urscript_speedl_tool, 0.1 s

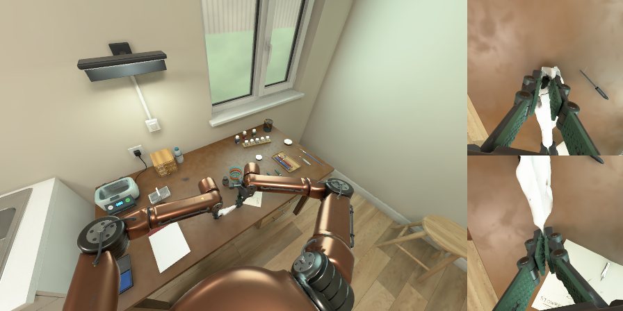R 29 837 449, -22 97 -11, -46 0 89, 1. L -97 841 389, 5 100 1, -13 0 99, 14. Camera 1625, 0 70 71, 100 0 0

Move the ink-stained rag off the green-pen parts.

speedl(in_tool([0.000, 0.000, 0.000, 0.00, 0.00, 0.00]), a=5) # right
rq_move(253) # right
speedl(in_tool([0.010, -0.021, 0.007, -0.04, 0.00, -0.73]), a=5) # left
rq_move(254) # left
